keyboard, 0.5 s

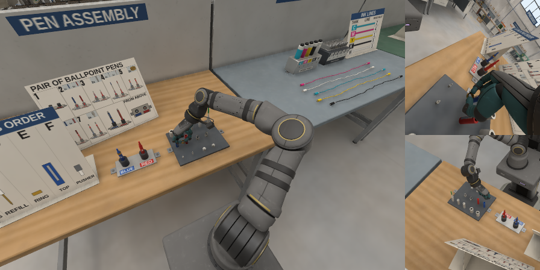R -83 553 459, 1 100 0, -94 1 -34, 4, tips 15 27 90, 15 50 92, 6 38 53. Base. Camera 615, 0 74 67, 100 0 0

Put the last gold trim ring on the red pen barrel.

> a104 r46 s25 x3
